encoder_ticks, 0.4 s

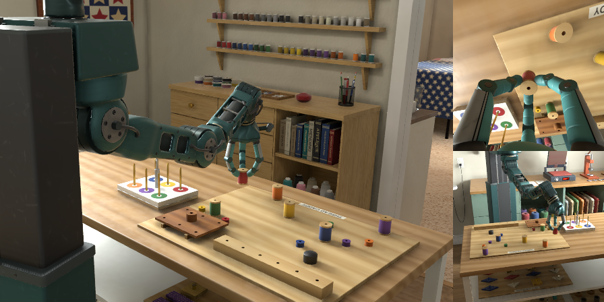R joints 6 64 52 20 -81 151, 714 -30 933, 0 0 -100, -90 -44 0, 25, tips 0 -21 152, 18 11 152, -18 10 153. Torso joints 566. Base. Camera -633 -582 1404, 88 39 -27, 42 -91 2
2117,2775,2638,2278,1127,3762,25,0,-21,152,18,11,152,-18,10,153,566,0,0,2048

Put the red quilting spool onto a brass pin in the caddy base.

2035,2742,2799,2285,1003,3791,11,0,-13,149,10,6,148,-8,4,148,566,0,0,2048
